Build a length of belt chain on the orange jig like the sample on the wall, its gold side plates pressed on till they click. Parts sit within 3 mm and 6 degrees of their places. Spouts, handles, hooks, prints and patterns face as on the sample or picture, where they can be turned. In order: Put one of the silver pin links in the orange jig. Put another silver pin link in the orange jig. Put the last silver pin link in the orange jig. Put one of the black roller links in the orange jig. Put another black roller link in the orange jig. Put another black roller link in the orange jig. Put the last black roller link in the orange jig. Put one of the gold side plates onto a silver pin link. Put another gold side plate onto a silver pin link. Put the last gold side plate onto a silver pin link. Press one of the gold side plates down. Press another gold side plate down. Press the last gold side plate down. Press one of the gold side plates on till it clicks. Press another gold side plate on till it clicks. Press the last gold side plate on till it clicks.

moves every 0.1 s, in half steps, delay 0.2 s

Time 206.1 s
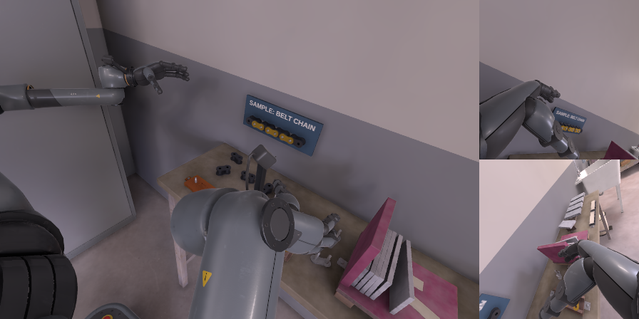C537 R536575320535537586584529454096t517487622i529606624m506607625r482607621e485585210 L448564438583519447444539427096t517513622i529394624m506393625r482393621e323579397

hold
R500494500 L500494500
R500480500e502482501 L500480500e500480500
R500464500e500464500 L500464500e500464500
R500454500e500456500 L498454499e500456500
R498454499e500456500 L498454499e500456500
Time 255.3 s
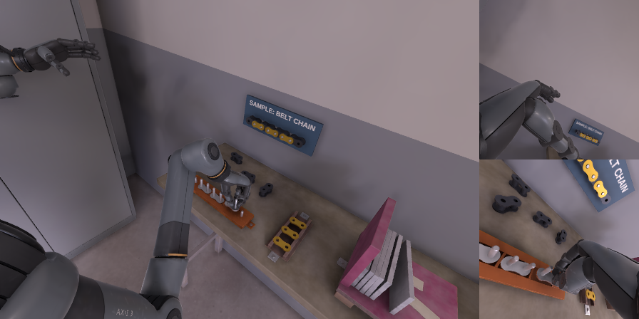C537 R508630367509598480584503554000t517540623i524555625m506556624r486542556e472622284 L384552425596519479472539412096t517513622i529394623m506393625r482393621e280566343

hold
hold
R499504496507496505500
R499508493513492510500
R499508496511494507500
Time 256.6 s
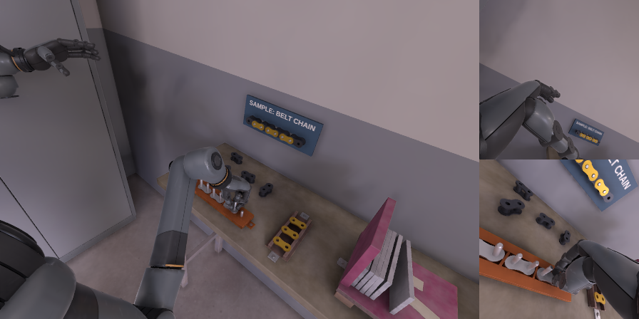C537 R508633367506599489582502558000t517540623i524555625m506556624r486542556e470624280 L384552425596519479472539412096t517513622i529394623m506393625r482393621e280566343

R498502494510500497500
R499502496506500498500
hold
hold
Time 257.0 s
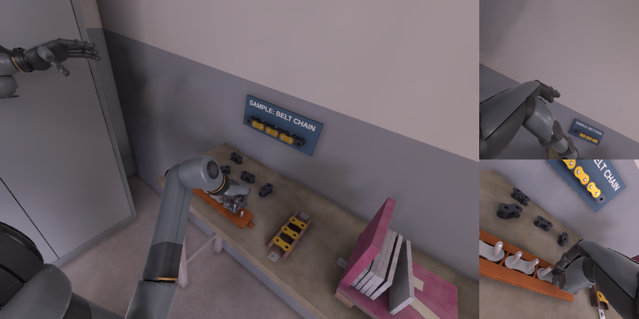C537 R508633367508600498582494558000t517540623i524555625m506556624r486542556e467625274 L384552425596519478472539412096t517513622i529394623m506393625r482393621e280566343

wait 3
R502502499
hold
hold
Rr500501500
R502500499t500505498i500499499m500499499r500500502
Rt500494500i501506500m500506500r500498506
Rt500488500i501511500m500510500r500499507
Rt500487500i501511500m500510500r500499506
Rr500499505
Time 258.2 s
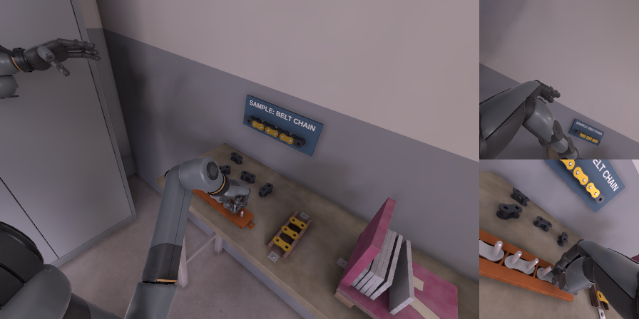C537 R508633366509600499582494558001t517539623i524557624m506557624r487542559e467625273 L384552425596519479473539412096t517513622i529394623m506393625r482393621e280566343

Ri500502500m500502500
R498496501t500497500i500502500m500502500
R498482501t500494500i501506500m500506500
R500466500
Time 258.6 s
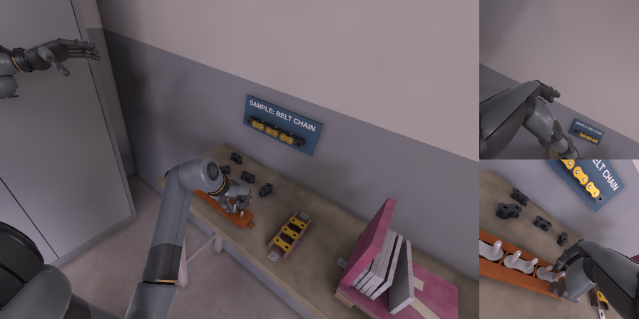C537 R508633366509600499582494557024t517527623i525567624m506567624r487540566e467625273 L384552425596519478472539412096t517513622i529394623m506393625r482393621e280566343

R504454502
R507452505502494499500i500501500e522490518
R510466510503482498500
R515484513505470493500
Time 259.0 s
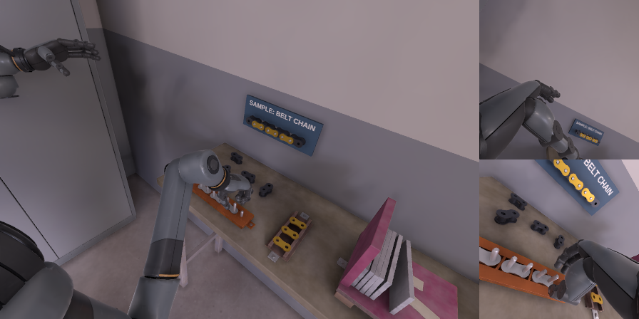C537 R508627366509600499582493557034t517522623i526573624m506572624r487540567e468625276 L384552425596519478472539412096t517513622i529394623m506393625r482393621e280566343

R518494514505466491500
R520496515505464491500
R521498517505464493500
R521498517507464492500
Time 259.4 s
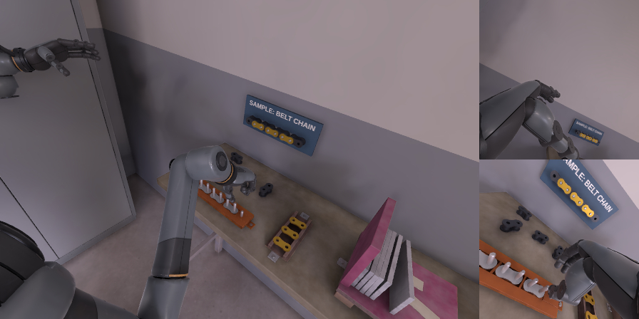C537 R511622369513599504568488572035t517521623i526573624m506573624r487540567e473623274 L384552425596519478472539412096t517513622i529394623m506393625r482393621e280566343

R521498517507464492500
R521498517507466492500
R521498517507466492500
R521500517507464492500
